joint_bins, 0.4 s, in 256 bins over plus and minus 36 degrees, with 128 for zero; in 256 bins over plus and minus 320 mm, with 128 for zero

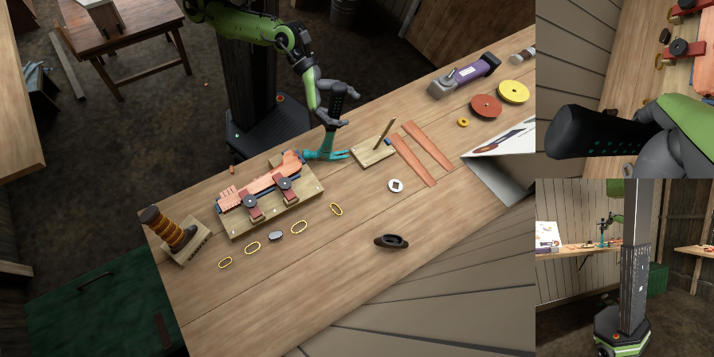R joints -13 22 114 -44 143, 515 -269 1055, 90 40 -17, 21 -74 -63, 50, tips 15 14 124, 24 79 125, 8 80 125, -10 40 66. Torso joints 894. Base. Camera 683 -740 1623, -30 31 -90, 74 68 -1

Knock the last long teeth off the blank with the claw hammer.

134 129 127 116 138 93 128 128 128 128 128 128 128 128 128 128 128 128 128 128 128 128
